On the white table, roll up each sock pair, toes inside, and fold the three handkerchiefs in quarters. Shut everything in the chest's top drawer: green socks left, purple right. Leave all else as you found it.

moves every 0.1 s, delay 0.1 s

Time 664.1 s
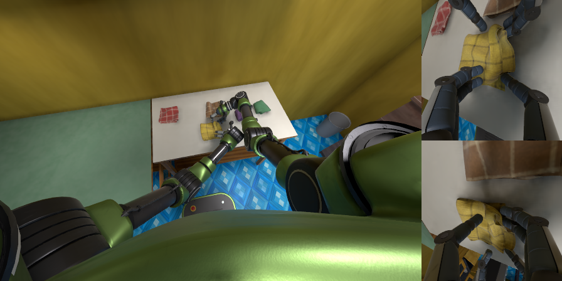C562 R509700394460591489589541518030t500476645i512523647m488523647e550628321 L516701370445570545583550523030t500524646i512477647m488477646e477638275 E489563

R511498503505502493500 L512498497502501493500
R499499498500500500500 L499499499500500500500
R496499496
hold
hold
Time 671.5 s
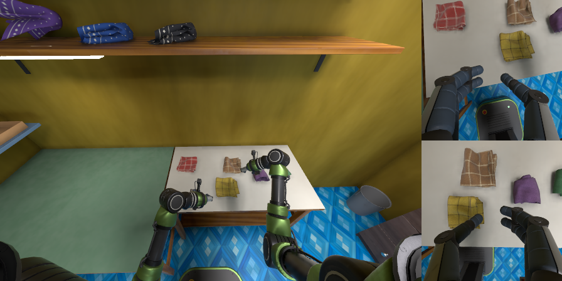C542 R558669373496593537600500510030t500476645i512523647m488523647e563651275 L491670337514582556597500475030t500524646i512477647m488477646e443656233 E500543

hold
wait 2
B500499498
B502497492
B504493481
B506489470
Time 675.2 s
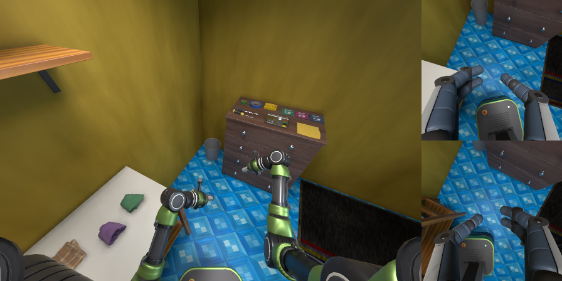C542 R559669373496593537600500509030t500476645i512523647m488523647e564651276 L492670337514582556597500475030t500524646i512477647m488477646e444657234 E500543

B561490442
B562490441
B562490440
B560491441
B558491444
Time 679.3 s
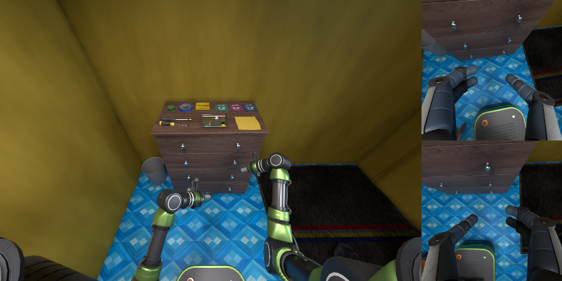C542 R557670374496586551600500508051t500465645i512533647m488534647e562654268 L485670343514574566598501479051t500535646i512467647m488467647e444656230 E500543

R493506511522502502500 L467505532518494497500
R493506512523502502500 L467505535518494497500
R493506514523502501500 L468505537518494497500
R493506515523502501500 L470505538518494497500
R494506517523502501500 L471505540518494497500
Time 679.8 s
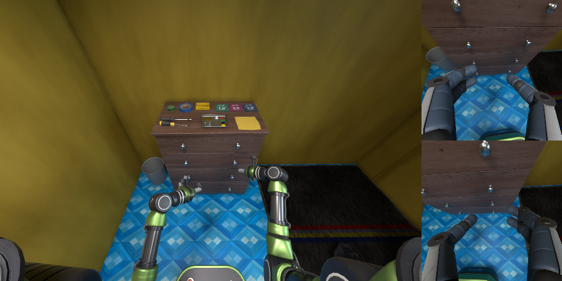C542 R555672380496569573600500506052t500465645i512534647m488534647e559656257 L473671356511558581599501486052t500535646i512466647m488466647e446656229 E500543

R494507518523501501500 L472506541517494498500
R495507520523501501500 L473506545517494498500
R495508522522501501500 L474507548518495499500
R495508525521502501500 L475507551518495499500
R495508528521502501500 L475508552517496500500
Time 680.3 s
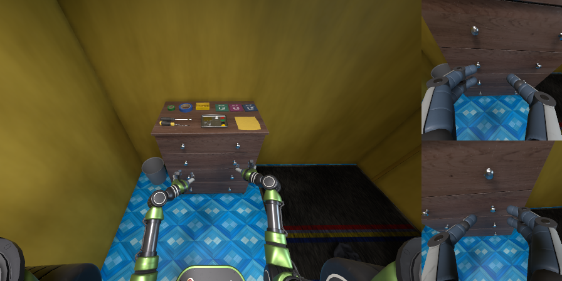C542 R552675388496543590600500504052t500465645i512534647m488534647e558656254 L462674374507536593600500493052t500535646i512466647m488466647e447657239 E500543

R495507530520502500500 L477508553516496500500
R495507531520502500500 L478508553516496500500
R496507531519502500500 L481508552515496499500
R497507530517501500500 L483507550514496499500
R498506525514501500500 L487506541511497500500
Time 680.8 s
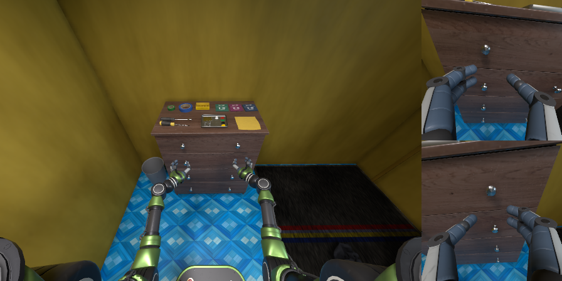C542 R550677401498517599600500502052t500465645i512534647m488534647e559655263 L453677396502515599600500498052t500535646i512466647m488466646e444656258 E500543

R498504519510501500500 L490504531508498500500
R499501511507501500500 L494502518505499500500
hold
R500499500
hold
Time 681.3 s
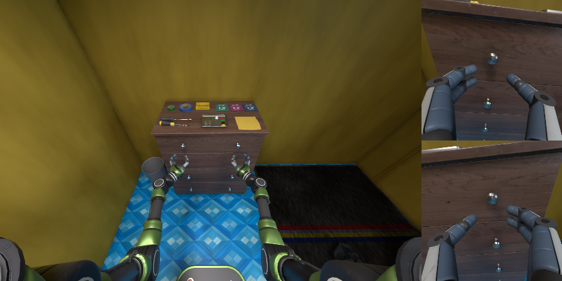C542 R550679407500505600600500500052t500465645i512534647m488534647e559654268 L450678406499505600600500501052t500535646i512466647m488466646e443654267 E500543

hold
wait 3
L501499499
R501500499
hold
hold
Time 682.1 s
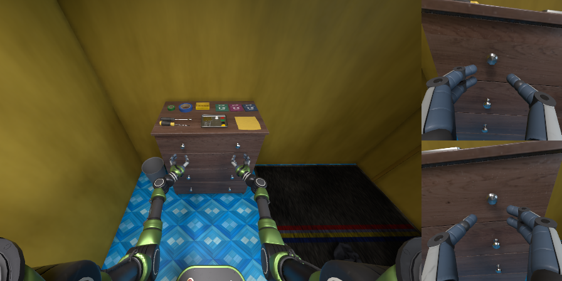C542 R550679407499505600600500501052t500465645i512534647m488534647e559654268 L450678406499505600600500501052t500535646i512466647m488466646e443654267 E500543

hold
R500499504 L500500504
R500499510 L500500510
R500499518 L500499517501499500500
R500499524500499500500 L500499523
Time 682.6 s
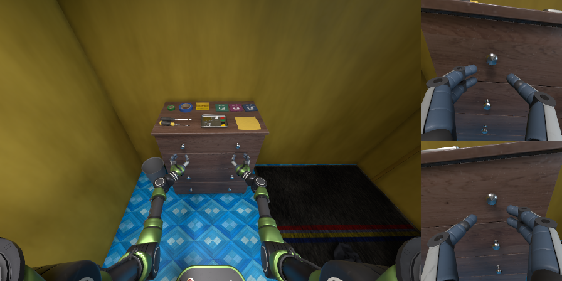C542 R550679411499505600600500501052t500465645i512534647m488534647e560653272 L450678410499505600600500501052t500535646i512466647m488466646e443653270 E500543

R500499528 L500499526
R499499529 L500499528
R500499529501499500500 L500499528
R500499529 L499499528501499500500
R500499529 L499499527
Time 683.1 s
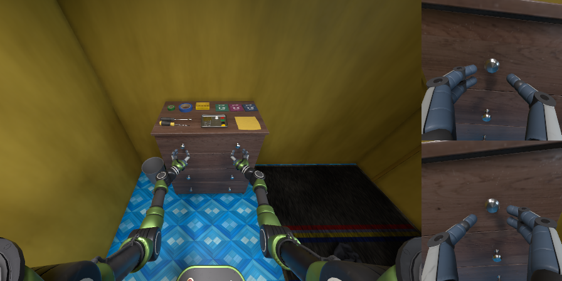C542 R550679422498504600600500502052t500465645i512534647m488534647e561647285 L450678420498504600600500502052t500535646i512466647m488466647e442648282 E500543

R500499529 L500499527
R499499525 L500499523
R499499520 L500499519
R499499512 L500499511
R500498505 L500499505
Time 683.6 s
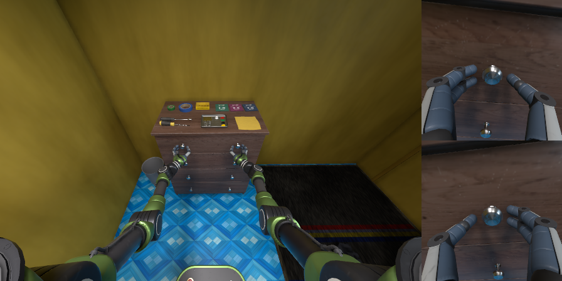C543 R550679431498504600600500502052t500465645i512534647m488534647e562639298 L450678429498503600600500502052t500535646i512466647m488466647e441642294 E500543

hold
hold
hold
Rt500504500i500496500m500495500 Lt500496500i500504500m500504500
Rt500505500i500495500 Lt500495500i500505500m500505500
Rt500505500m500495500 Lt500495500i500505500m500505500
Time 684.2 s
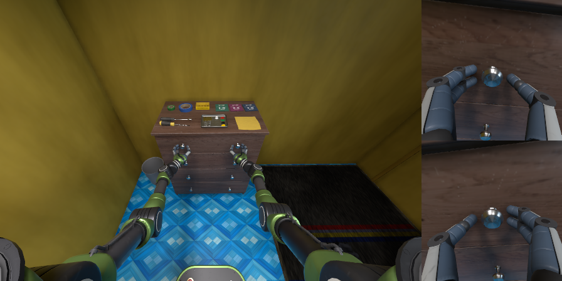C542 R550679432498504600600500502048t500467645i512533646m488532647e562639299 L450679430498504600600500502049t500534646i512468647m488468647e441641295 E500543

Rt500505500i500495500m500494500 Lt500495500i500505500m500505500
Rt500505500i500495500m500494500 Lt500495500i500505500m500505500
Rt500505500i500495500m500494500 Lt500495500i500505500m500505500
Rt500505500i500495500m500494500 Lt500495500i500505500m500505500
Rt500505500i500495500m500494500 Lt500495500i500505500m500505500
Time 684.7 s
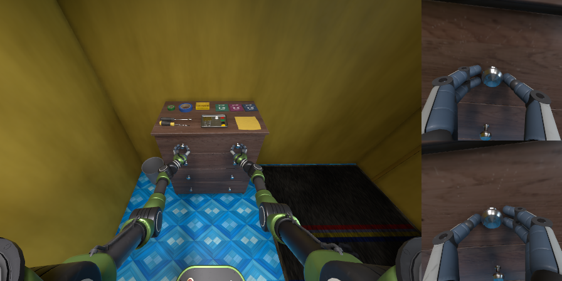C542 R550679432498504600600500502033t500475645i512526646m488524647e562639299 L450679430498504600600500502034t500526646i512475647m488475647e441641295 E500543

Rt500505500i500495500m500494500 Lt500495500i500505500m500505500
Rt500505500i500495500m500494500 Lt500499500i500505500m500505500
Rt500505500i500496500m500494500 Li500505500m500505500
Rt500499500i500496500m500494500 Li500500499m500505500
Rt500499500i500496500m500494500 Lm500505500
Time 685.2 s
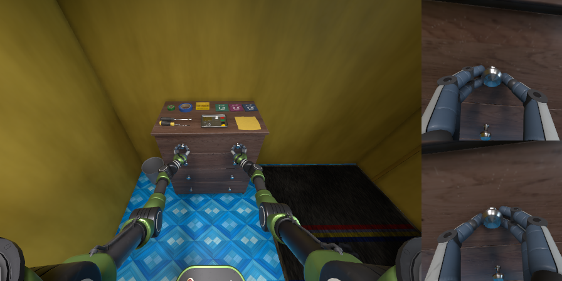C542 R550679432498504600600500502020t500481646i512520646m488515647e562639299 L450679430498504600600500502025t500524646i512480647m488482647e441641295 E500543

Ri500495500m500494500 Li500499500m500505500
Rm500494500 Lm500505500
Rt500505498i500498499m500496498 Lt500494498i500504499m500503499
Rt500515494i500491496m500491495 Lt500486495i500509497m500508496
Rt500523490i500485494m500485492
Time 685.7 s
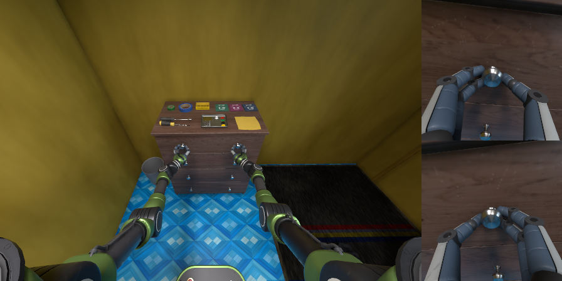C543 R550679432498504600600500502013t500482644i512516645m488509646e562638298 L450679430498504600600500502020t500521645i512481646m488487646e441641294 E500543

Rt500523489i500483493m500483491 Lt500487495i500509497m500509496
Rt500521490m500485493 Lt500486495i500510497m500510496
Rt500520491 Lt500484494i500511496m500511495
R501498497500499500500 Lt500482493i500512496m500512495
Rm500487494 Lt500481492i500514495m500513494
Lt500480491i500514494m500513494
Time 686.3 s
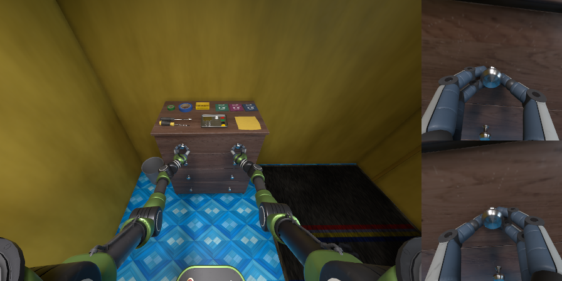C543 R550679431497504600600500503009t500484643i512515644m488506645e562638298 L450679430498504600600500502013t500517644i512484645m488491645e441641294 E500543

Lt500479491i500515494m500514494
Li500515494
hold
hold
hold
L498497494
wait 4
R501497497
R501497495 L498497492
R501497493 L498497490
R501497491 L498497487
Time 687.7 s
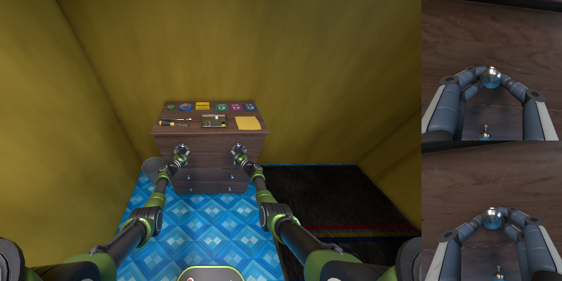C543 R550679431497504600600500503009t500484643i512515644m488506645e562639297 L450679429498504600600500502011t500517644i512485645m488493644e441641293 E500543

R501497488 L498497484
R501497485 L498497481
R501497482 L498497479
R501497480 L498497476
R501497478 L499497474
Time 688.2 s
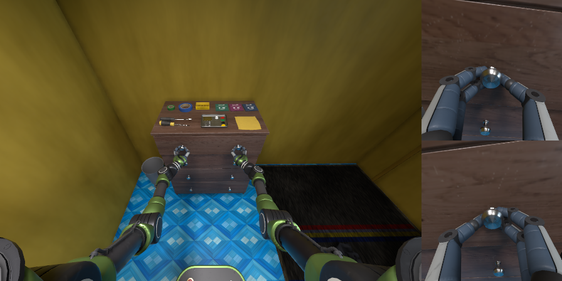C543 R550679426497504600600501503009t500484643i512515644m488506645e561644290 L450679425498504600600500502011t500517644i512485645m488493644e442645287 E500543

R501498476 L499497473
R501498475 L499497471
R501497473 L499497470
R501497473 L499497470
R501497473 L499497470
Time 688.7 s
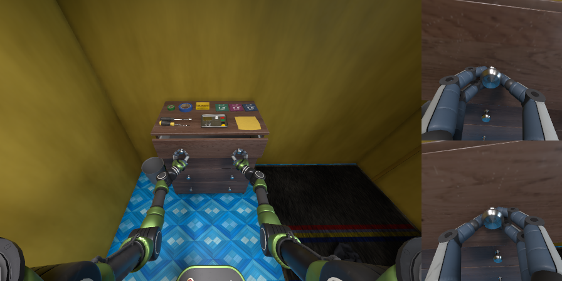C543 R550679417497504600600501503009t500484643i512515644m488506645e560650278 L450679415498504600600500502011t500516644i512485645m488493644e443651276 E500543

R501497473 L499497470
R501497473 L499497470
R501497473 L499497470
R501498473 L499497470
R501498473 L499497470
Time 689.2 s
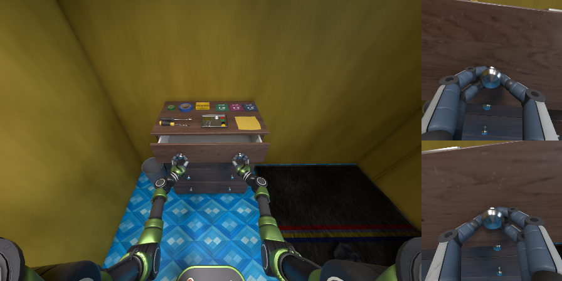C543 R550679405497504600600501503009t500484643i512515644m488506645e560654267 L450679404498504600600500502011t500516644i512485645m488493644e444654264 E500543

R502497473 L499497470
R502497473 L499497470
R501497473 L499497470
R501498473 L499497470
R501498473 L499497470
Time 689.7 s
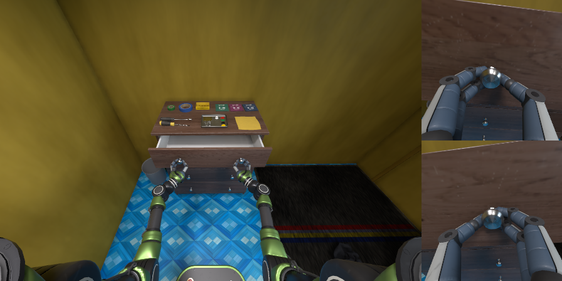C543 R550679396497504600600500503009t500484643i512515644m488506645e559656256 L451679394498504600600500502011t500516644i512485645m488493644e445656253 E500543

R502497473 L499497470
R502497473 L499497470
R502497473 L499497470
R502498474 L499497470
R502498474 L499497471
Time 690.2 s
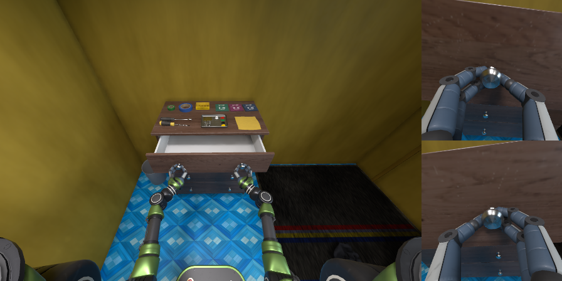C542 R550679385497504600600500503009t500484643i512515644m488505645e557657246 L451679384498504600600500502011t500516644i512485645m488493644e446657243 E500543

R502497476 L499497472
R502497478 L499497475
R502497481 L499497478
R502497484 L499497481
R502497487 L499497484
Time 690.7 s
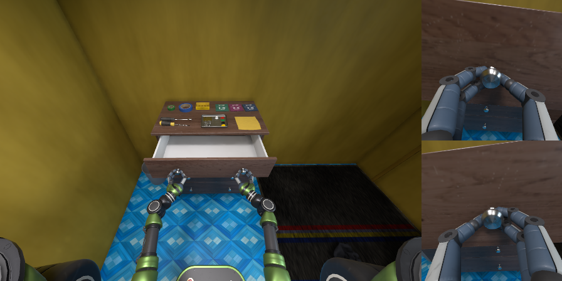C542 R551679376497504600600500503009t500484643i512514644m488505645e556657238 L451679375498504600600500502011t500516644i512485645m488493644e448657235 E500543

R501497489 L499497486
R501497492 L499497489
R501497495 L499497491
hold
hold
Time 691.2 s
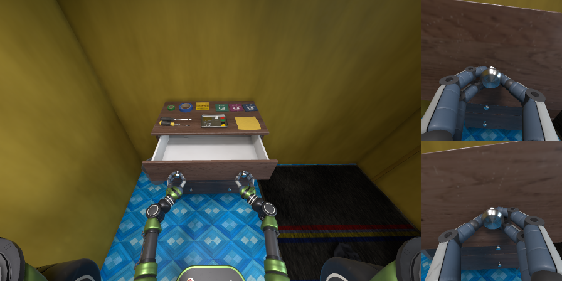C542 R550679373497504600600501503009t500484643i512515644m488505645e555657235 L451679371498504600600500502010t500516644i512485645m488493644e448656232 E500543

hold
R502497499
R502497497 L499497494
R502497495 L499497492
R502497493 L499497490
R502497492 L499497489
R502497492 L499497489
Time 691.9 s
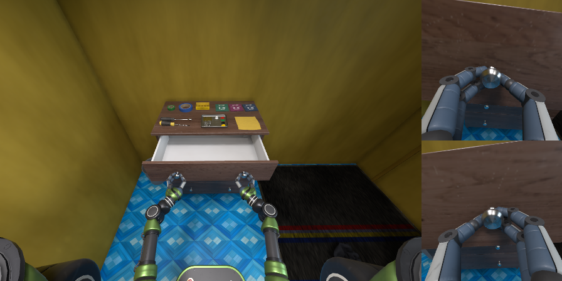C542 R551679371497504600600500503009t500484643i512514644m488505645e555656233 L451679370498504600600500502010t500516644i512485645m488493644e448656230 E500543

R502497493 L499497489
R501497493 L499497489
R502497492 L499497489
R502497492 L499497489
R502497492 L499497489
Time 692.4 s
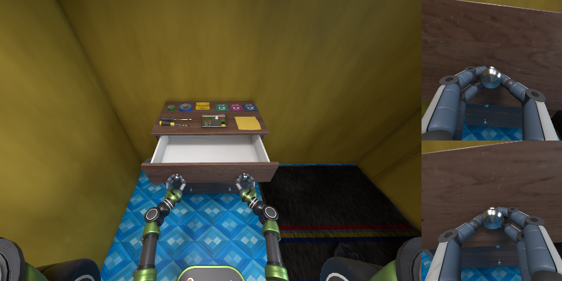C542 R551679368497504600600501503009t500484643i512514644m488505645e554656230 L451679366498504600600500502010t500516644i512485645m488493644e449656227 E500543

R502497492 L499497489
R502497492 L499497489
R502497492 L499497489
R502497492 L499497489
R502497492 L499497489
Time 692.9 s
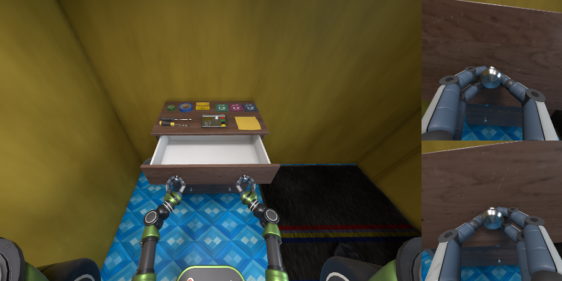C542 R551679365497504600600500503009t500484643i512514644m488505645e554656227 L451679363498504600600500502010t500516644i512485645m488493644e450655225 E500543

R502497493 L499497489
R502497493 L499497489
R502497492 L499497489
R502497492 L499497489
R502497492 L499497489
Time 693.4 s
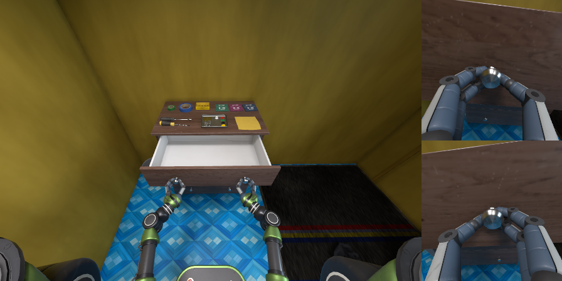C542 R551679362497504600600500503009t500484643i512514644m488505645e553655225 L451679360498504600600500502010t500516644i512485645m488493644e450655222 E500543

R502497493 L499497489
R502497493 L499497489
R502497492 L499497489
R502497492 L499497489
R502497492 L499497489
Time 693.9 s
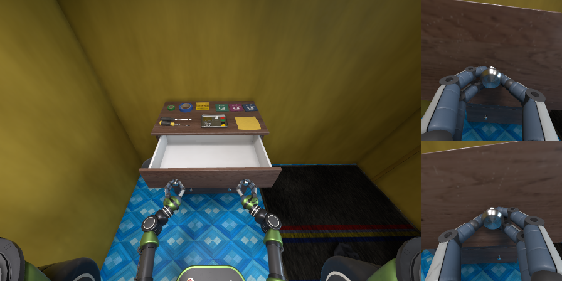C542 R551679359497504600600500503009t500484643i512514644m488505645e552654222 L451679357498504600600500502010t500516644i512485645m488493644e451654219 E500543

R502497492 L499497489
R502497493 L500497489
R502497492 L500497489
R502497492 L500497489
R502497492 L499497489
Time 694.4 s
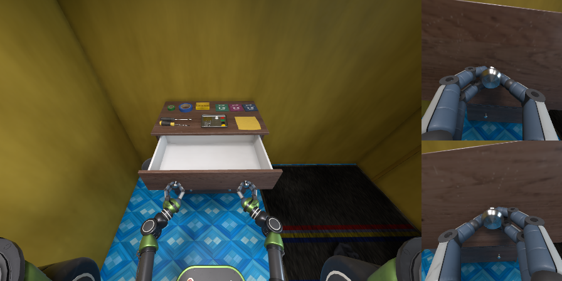C542 R551679356497504600600501503009t500484643i512514644m488505645e551654219 L451679354498504600600500502010t500516644i512485645m488493644e452653216 E500543

R502497492 L499497489
R502497493 L499497490
R502497495 L499497492
hold
hold
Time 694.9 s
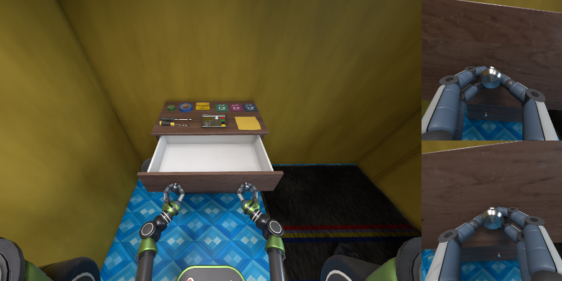C542 R551679353497504600600500503009t500484643i512514644m488505645e550653217 L451679352498504600600500502010t500516644i512485645m488493644e453652215 E500543

hold
R500499499500500500500 L500499499500500500500
hold
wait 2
R500499499500500500500 L500499499500500500500
hold
